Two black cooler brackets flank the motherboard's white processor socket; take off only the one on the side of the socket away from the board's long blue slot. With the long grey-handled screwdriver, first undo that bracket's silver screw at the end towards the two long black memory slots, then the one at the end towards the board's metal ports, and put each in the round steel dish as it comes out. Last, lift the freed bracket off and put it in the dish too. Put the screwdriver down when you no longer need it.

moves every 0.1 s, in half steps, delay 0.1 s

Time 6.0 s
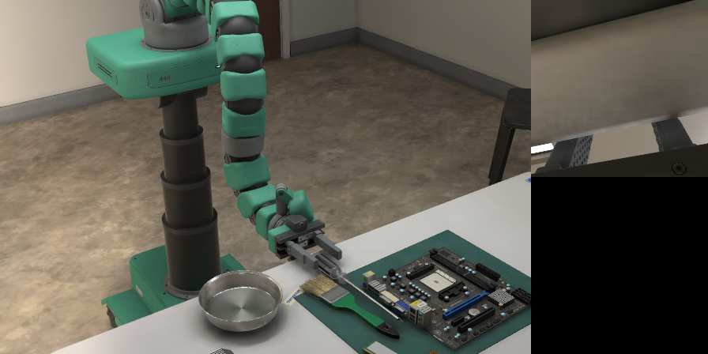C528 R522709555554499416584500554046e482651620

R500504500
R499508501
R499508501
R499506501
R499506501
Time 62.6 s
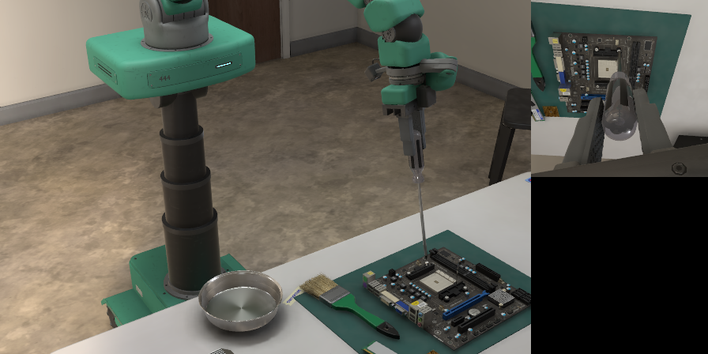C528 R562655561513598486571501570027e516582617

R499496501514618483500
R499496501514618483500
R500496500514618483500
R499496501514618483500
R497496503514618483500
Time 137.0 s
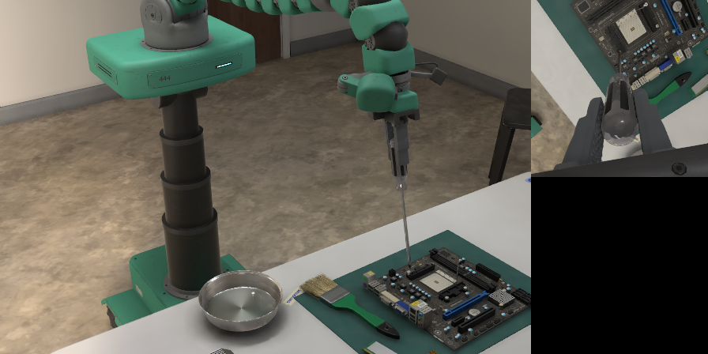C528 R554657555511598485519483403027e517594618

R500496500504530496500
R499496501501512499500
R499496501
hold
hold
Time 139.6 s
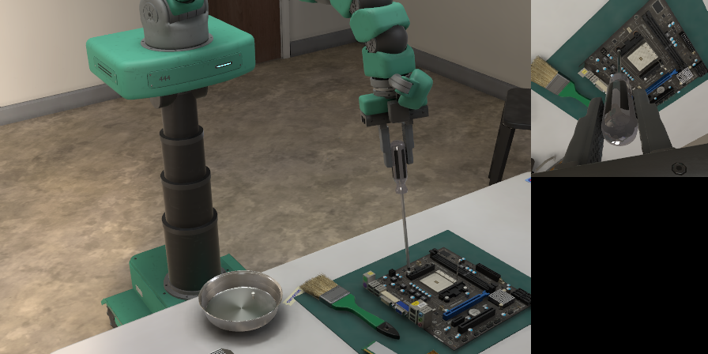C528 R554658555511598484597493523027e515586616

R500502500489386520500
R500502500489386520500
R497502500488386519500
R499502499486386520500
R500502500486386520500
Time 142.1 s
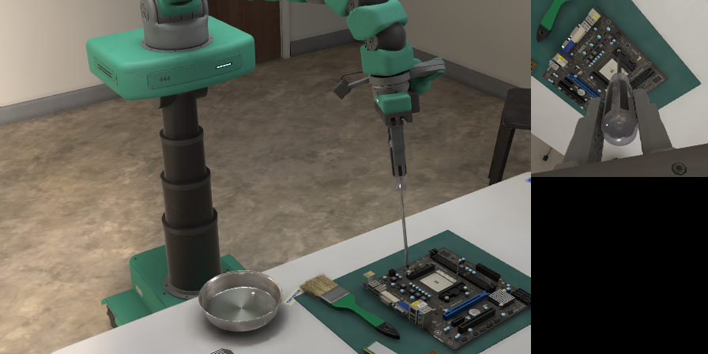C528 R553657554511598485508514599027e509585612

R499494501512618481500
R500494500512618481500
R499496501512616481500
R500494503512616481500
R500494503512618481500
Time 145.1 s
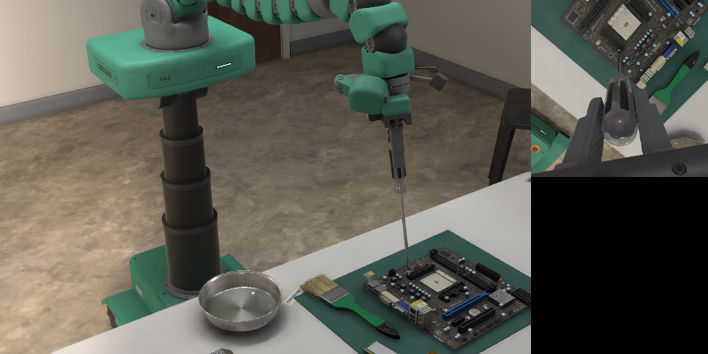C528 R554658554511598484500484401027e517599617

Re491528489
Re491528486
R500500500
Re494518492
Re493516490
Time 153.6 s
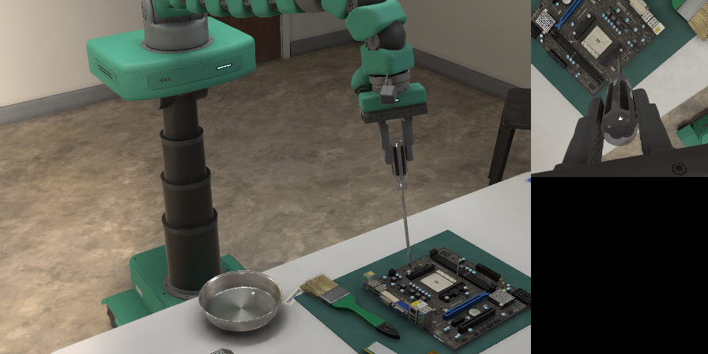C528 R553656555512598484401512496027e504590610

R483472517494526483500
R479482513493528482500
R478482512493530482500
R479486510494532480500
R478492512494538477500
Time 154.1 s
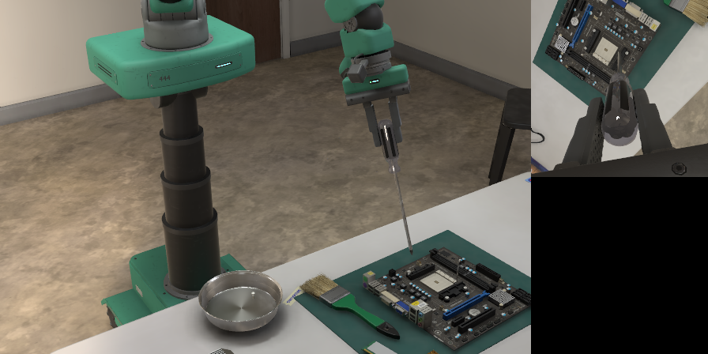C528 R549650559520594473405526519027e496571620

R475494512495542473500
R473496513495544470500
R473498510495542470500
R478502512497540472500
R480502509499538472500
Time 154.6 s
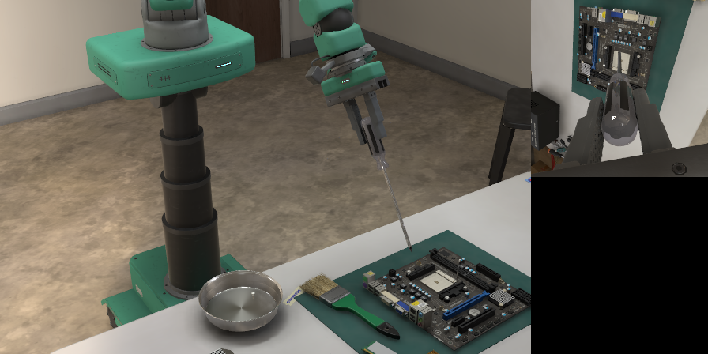C528 R542649561530586459428549549027e497562634

R482504507501536470500
R487502507500528477500
R493500507500518486500
R499500507500508492500
R500500503501506493500e483482478
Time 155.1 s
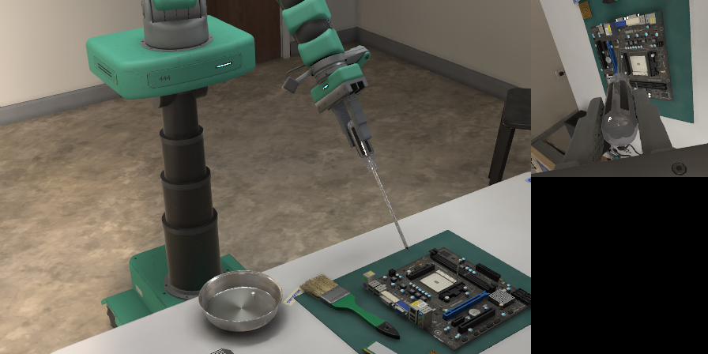C528 R537651562535578448457563565027e498559638

R500496500500506494500
R497498500500506494500
R496500501500506494500
R496502504501508493500
R496496499498508493500
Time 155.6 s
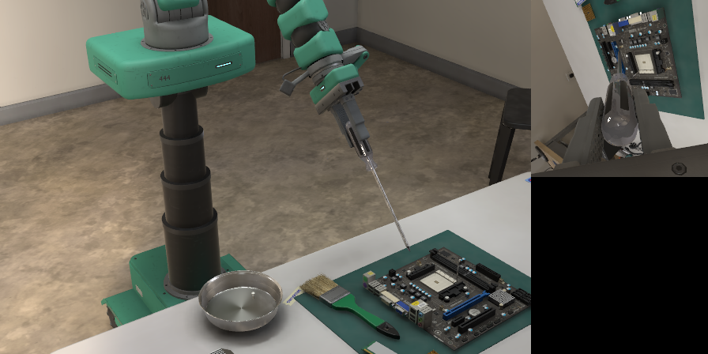C528 R537650562537576447465565568027e494556633

R496494499498506493500
R490506504500508494500
R490512507503508494500
R493504504501508496500
R496498501500506494500
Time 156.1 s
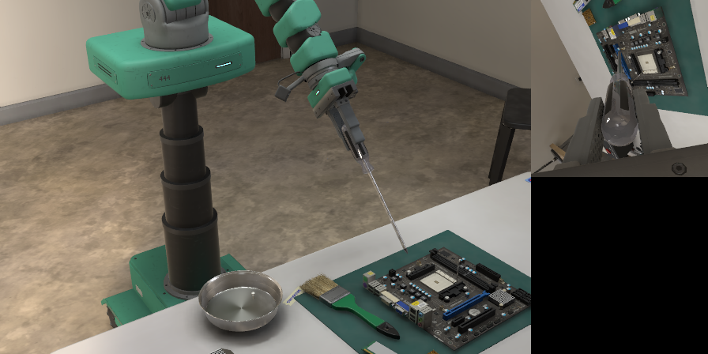C528 R535652563539574445473566570027e482559628

R494500503500506494500
R493500502500508494500
R496498501500508492500
R496500501500506492500
R494502503500506494500
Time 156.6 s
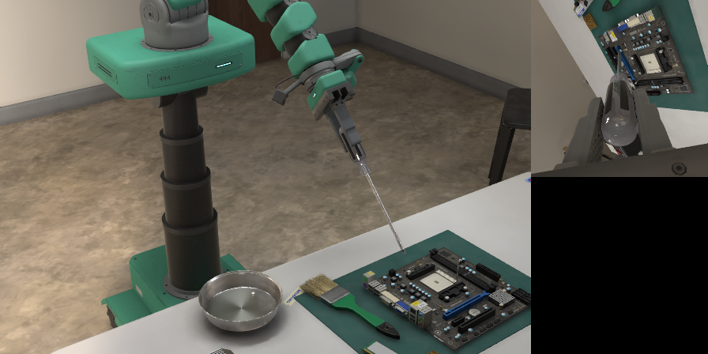C528 R535653563539572443482567572027e475563628

R494502503500508494500
R494500500500508494500
R496500501500506494500
R493504502501510487500
R487510502501518479500
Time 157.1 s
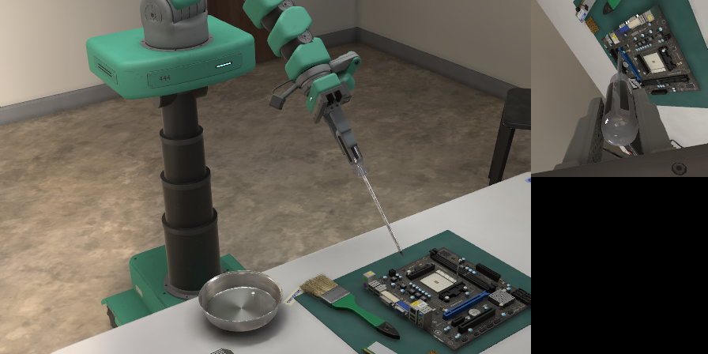C528 R534654563540570441490568573027e470568629

R484514502502522474500
R487516504502522472500
R489516503502520472500
R490514504504520470500
R487518502504522467500
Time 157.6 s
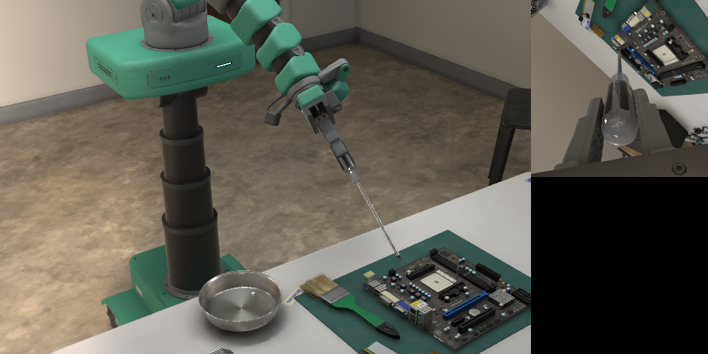C528 R531658564544562434519565574027e462579629

R484526499505524460500
R486534503505522457500
R486534503505524455500
R484540499505524449500
R483552497505524443500e500582483
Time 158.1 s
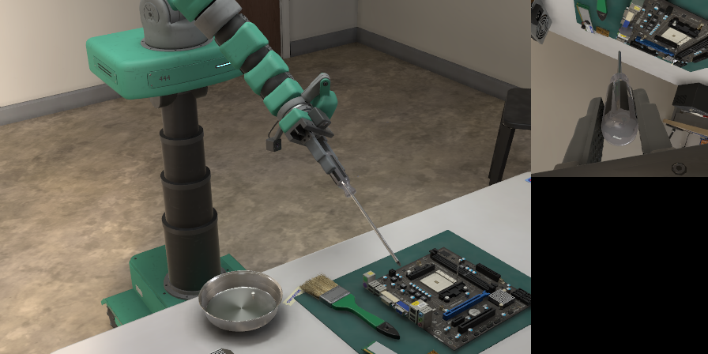C528 R527666564548548427555548568027e456591627

R484556496503522439500e512584479
R487560496502518441500e529584475
R489564495500514445500
R490562493495510456500
R491558489488506472500
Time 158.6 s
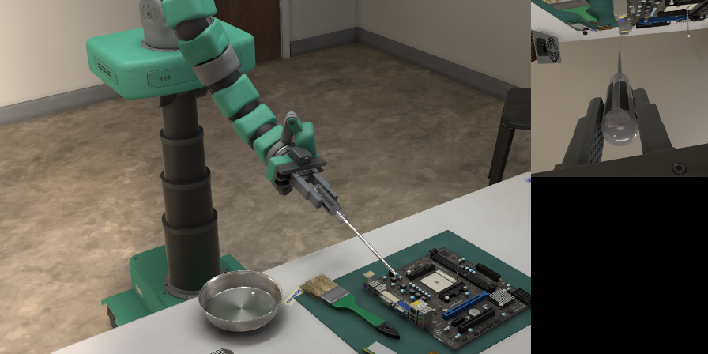C528 R523683562553524419582508556027e460613622

R491556486481502482500
R494556486480502486500
R496556487481502488500
R498550490486502492500
R498544493491504494500e547570509
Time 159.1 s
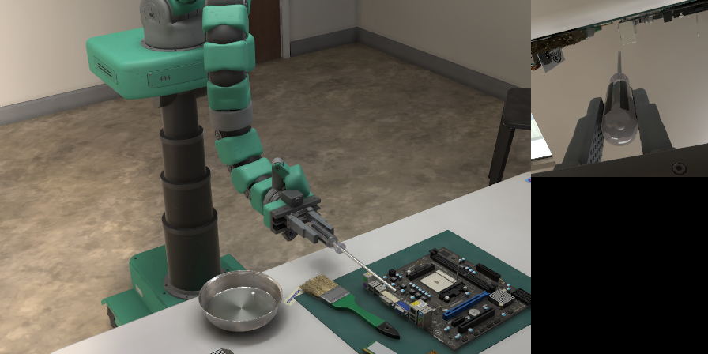C528 R521699558555502416584500555027e476639623

R500538497494504497500e537556505
R499534499
R499520499
R500506500500500500500
hold
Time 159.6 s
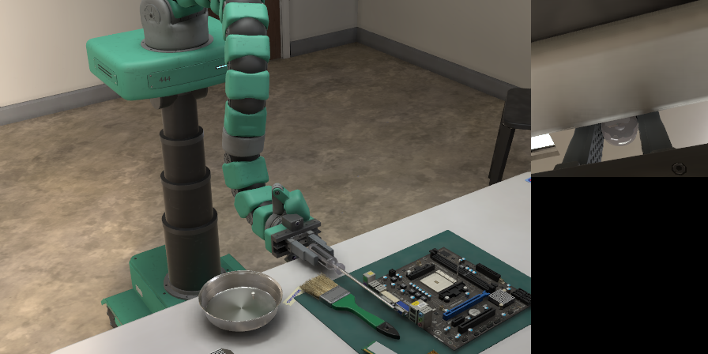C528 R521710557553497415585500553027e484653625

hold
hold
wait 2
R500500500
R500504500
R499506501
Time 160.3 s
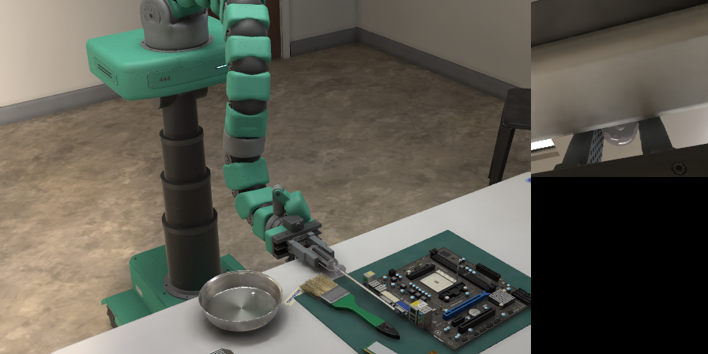C528 R521711557554497416584500554027e484654625

R497506500
R497504500
R500498500500500500517
hold
hold
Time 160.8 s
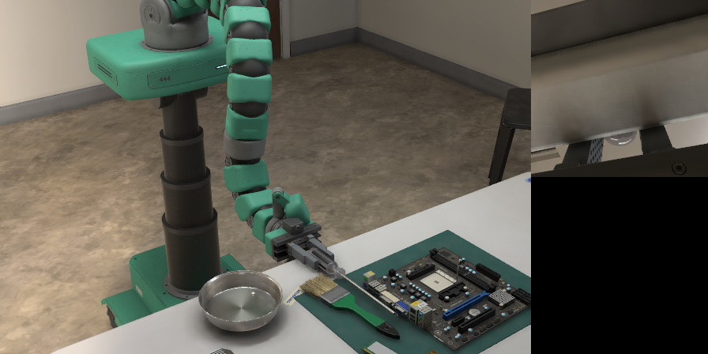C528 R521712557554497416584500554027e485655625

R499496501
hold
hold
hold
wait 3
R496474501507500504500
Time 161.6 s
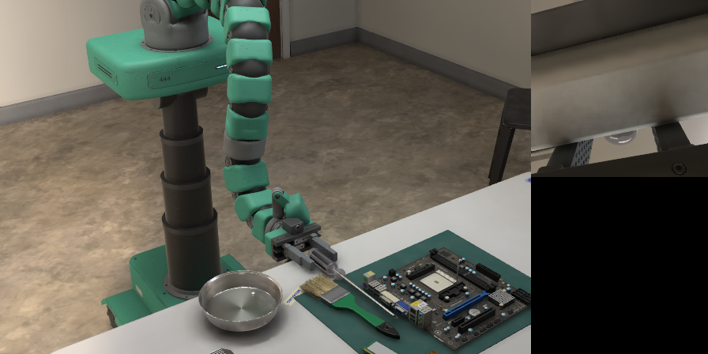C528 R521712557554497416584500554044e485655625

R497452503516500510470
R510444501521500515500
R527454498527498518500
R541458492530496521500
R551468491532496522500
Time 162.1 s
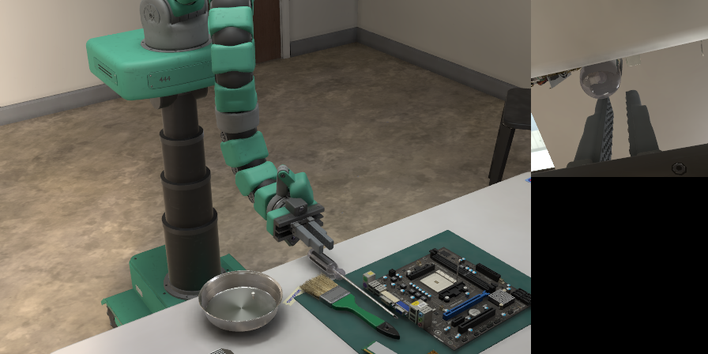C528 R523703557553514416584500554014e477634622

R558478489534494522500
R563482486534494522500
R576492482532494522500
R590500476530494521500
R586514477526494519500
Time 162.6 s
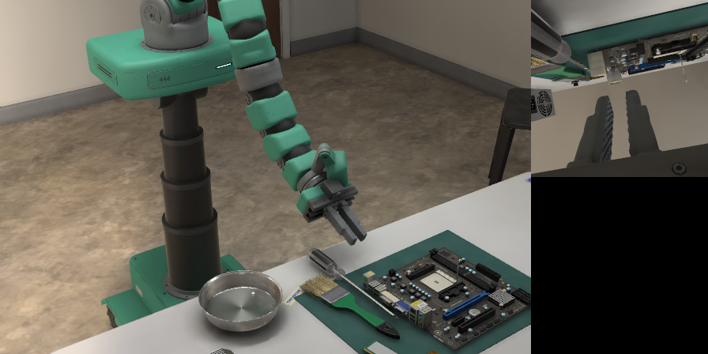C528 R540698553551547428581500558014e489612620

R576518479519496512500
R558520483511496508500
R539520488509498506500
R523520494
R514518494
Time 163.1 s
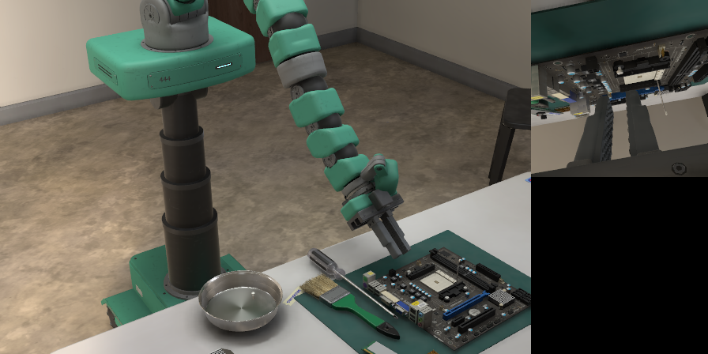C528 R557703548547564439579500561014e507613618

R506510494
hold
hold
hold
R501508499
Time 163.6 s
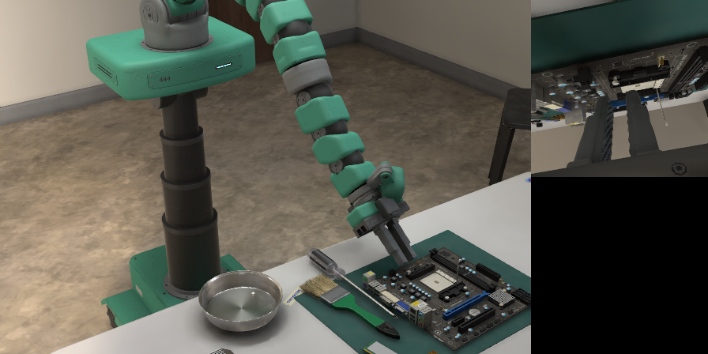C528 R559706546547564440579500561014e509616618

R501516496
R503516494
R503508497
R506502497
R504500496
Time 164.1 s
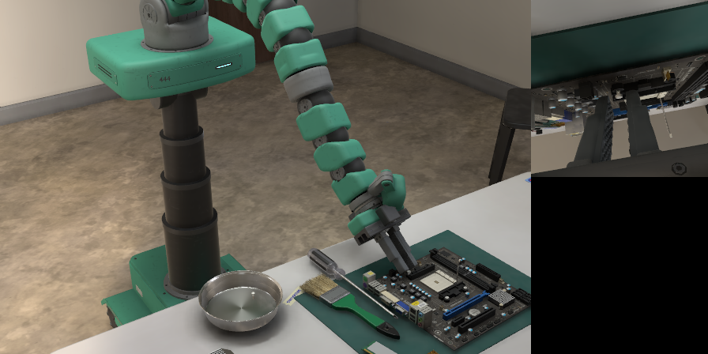C528 R560710545547564440579500561014e509620617

R503498497
hold
hold
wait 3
R499496499
hold
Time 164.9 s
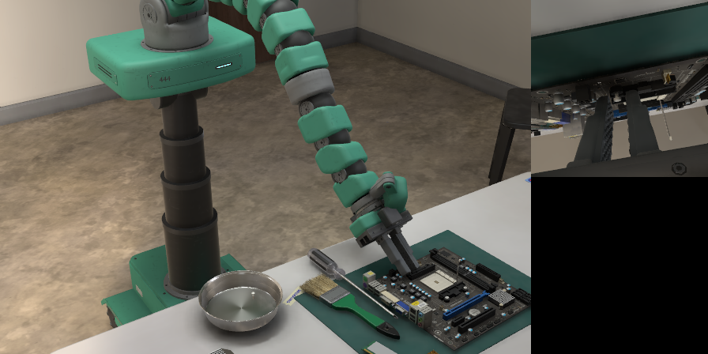C528 R561710545547564440579500561014e509621617

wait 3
R500496503500500500497
hold
hold
R500496500500500500497
hold
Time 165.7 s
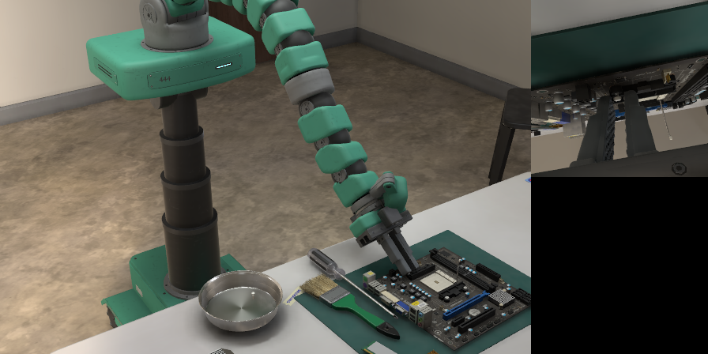C528 R561710545547564440579500561011e509621617

R500496500500498500497
hold
hold
R500496500500500500507
hold
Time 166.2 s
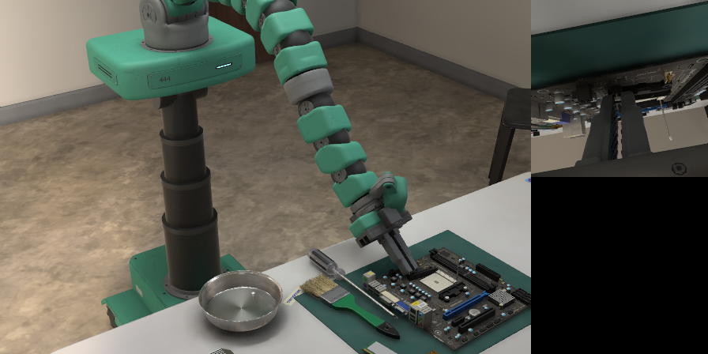C528 R560710545547565440578500562006e509621616

hold
hold
hold
R500494500
R500490500
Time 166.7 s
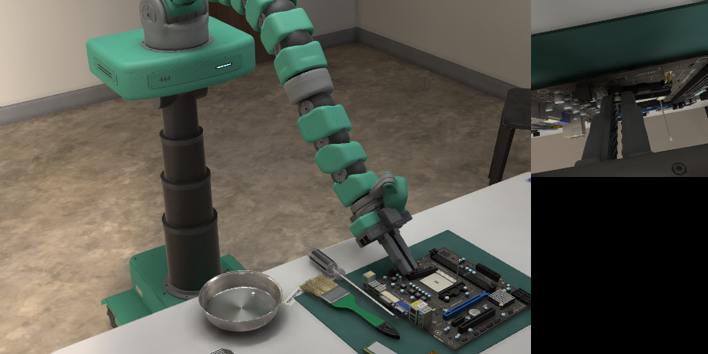C528 R560710545547565440578500562006e509621616

R500486500
R499484501
hold
hold
hold
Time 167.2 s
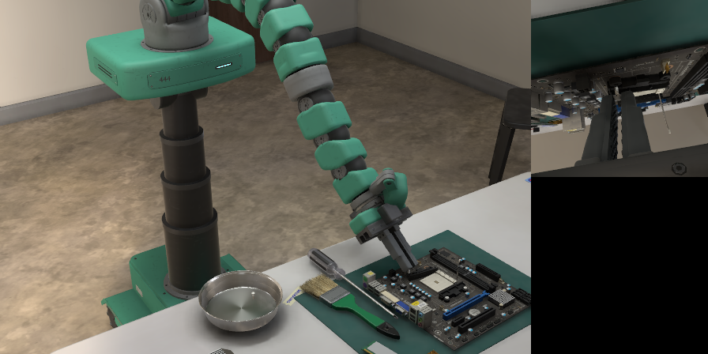C528 R560708545547565440578500562006e509619616

hold
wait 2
R501496501
R501498501
R500498503
hold
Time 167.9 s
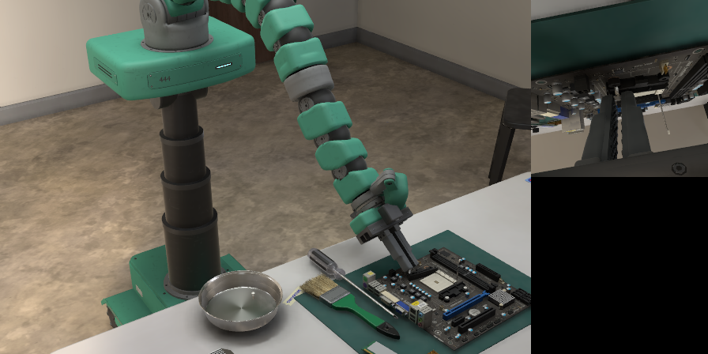C528 R561708545547565440578500562006e509619616

hold
hold
R500472500
R494448500500502500500
R472432498500504500500
R440438493501508501500
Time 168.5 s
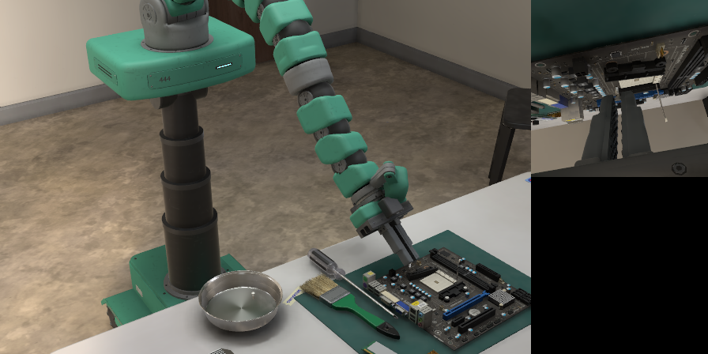C528 R560703545547564440579500562006e508614617

R413450486503512503500
R398472485503516503500
R388484484503516503500
R387486482504516504500
R385488478506518503500e428488500
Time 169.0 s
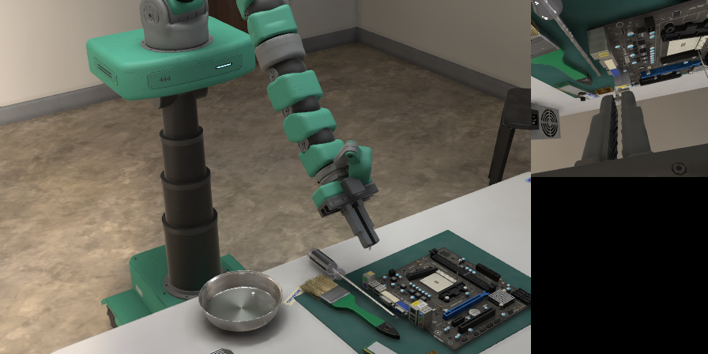C528 R539692542540566436585499553006e493601615

R386492477504518501500
R385496475503518503500
R385500472504518504500
R386504471504518504500
R389508468503518503500
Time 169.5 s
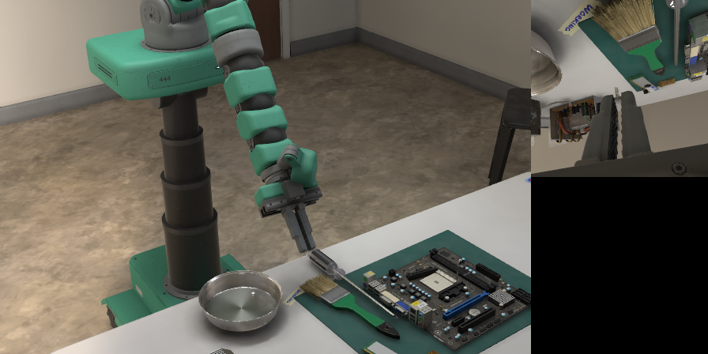C528 R509691536529569434592499540006e474599614

R392512468503520503500
R398514468503518503500
R412520473503514503500
R430526480503510500500
R455526489501506501500
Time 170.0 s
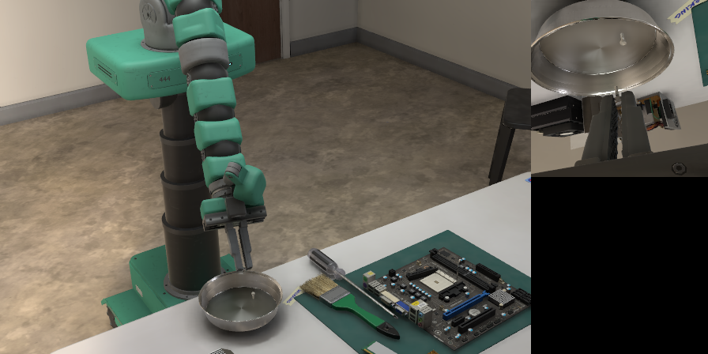C528 R482695527517571432597500525006e462601608

R473524496
R490514499500500500500
hold
hold
hold
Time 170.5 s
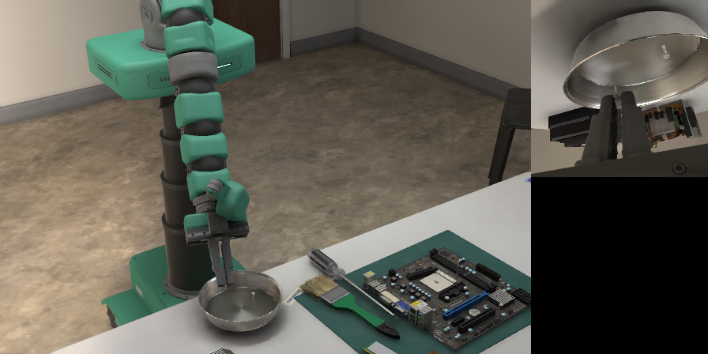C528 R475701525515572433598500522006e458604605

hold
R499496501
R499506501
R500520500
R500528500
R499524501
R500518503
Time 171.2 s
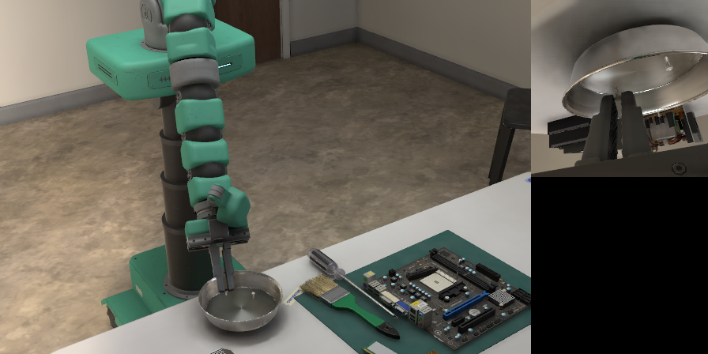C528 R475705525515572433597500522006e459608604

R500514503
R499508501500500500510
hold
hold
hold
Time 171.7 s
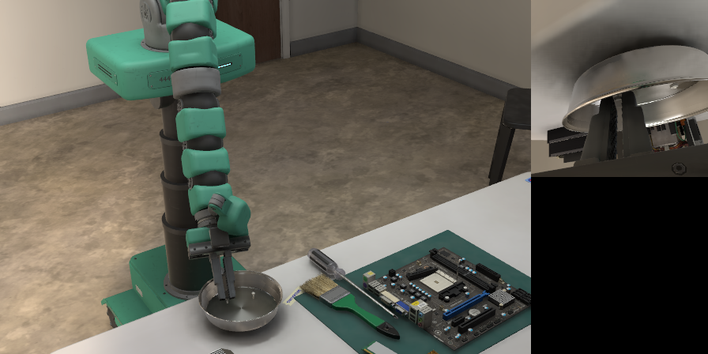C528 R475708525515572432597500522016e460611603

hold
hold
hold
hold
R497476506
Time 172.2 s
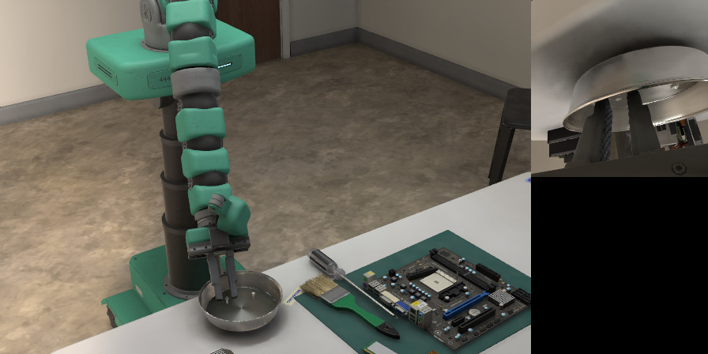C528 R475708525515572432597500522016e460611603

R497452509
R503426511
R513416512
R547434523497494500500
R583460530497488500500
